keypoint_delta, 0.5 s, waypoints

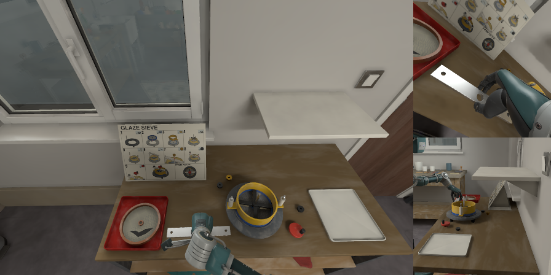R -33 757 232, 1 100 0, -3 0 100, 28, tips 15 24 124, 24 67 126, 6 68 125, -10 41 58, -21 40 53. Base. Camera 820, 0 71 71, 100 0 0

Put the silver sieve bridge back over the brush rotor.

R584411538501501514502501484t502525493i498486495m499487495r500501499l500501498 B500500500
